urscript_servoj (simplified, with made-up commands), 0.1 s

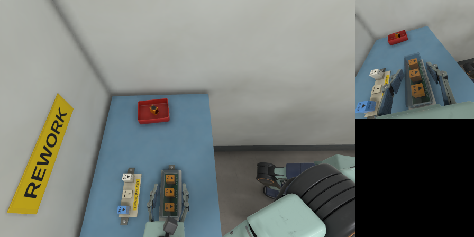R joints -19 61 27 61 -70 99 -49, 621 116 61, 15 -81 -57, -98 -20 2, 76. Torso joints 229. Base. Camera 547 189 669, 15 -48 -87, -98 -20 -5
servoj([-0.3251, 1.0690, 0.4777, 1.0664, -1.2210, 1.7337, -0.8581])
rq_move(115)
set_torso([0.229])
set_base([0.000, 0.000, 0.0000])

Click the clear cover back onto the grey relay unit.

servoj([-0.3453, 1.0258, 0.4778, 1.0340, -1.2045, 1.7803, -0.9084])
rq_move(41)
